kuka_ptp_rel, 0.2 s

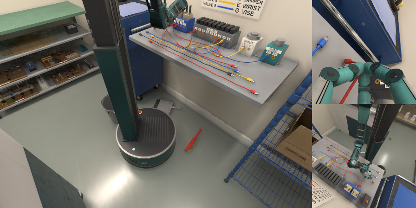R joints -62 14 87 54 -107 -5, 105 476 989, -46 78 -41, 64 62 45, 0, tips 0 -8 153, 4 3 153, -7 4 153. Torso joints 789. Base. Camera 162 -794 1391, -5 69 -72, 100 4 -3

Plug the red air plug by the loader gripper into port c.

PTP_REL {A1 0.62, A2 1.69, A3 -5.71, A4 -1.93, A5 -0.45, A6 -4.58}
GRIP(23.6)
SET_thumb({thumb_x 0.0, thumb_y 2.7, thumb_z -2.3})
SET_index({index_x -2.9, index_y -1.7, index_z -3.8})
SET_middle({middle_x 3.0, middle_y -1.7, middle_z -4.4})
